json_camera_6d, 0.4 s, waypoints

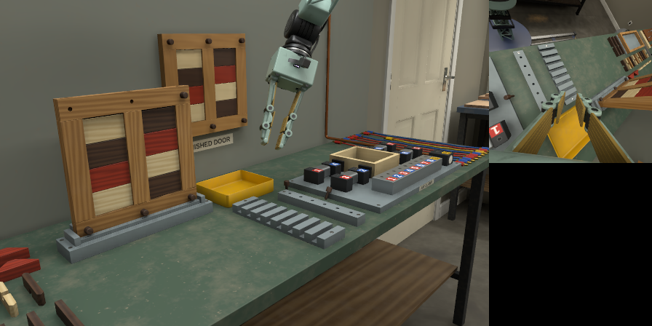R 78 -67 1097, -26 94 -21, -93 -30 -19, 30. Base. Camera 412, -3 -96 -28
{"arm": {"position": [0.078, -0.067, 1.097], "rotation": [0.241, -0.144, -0.960, -0.935, -0.301, -0.189], "gripper": 0.030}, "base": [0.000, 0.000, 0.000]}

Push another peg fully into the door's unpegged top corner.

{"arm": {"position": [0.123, -0.004, 1.205], "rotation": [0.028, -0.485, -0.874, -0.998, 0.034, -0.051], "gripper": 0.030}, "base": [0.000, 0.000, -0.001]}
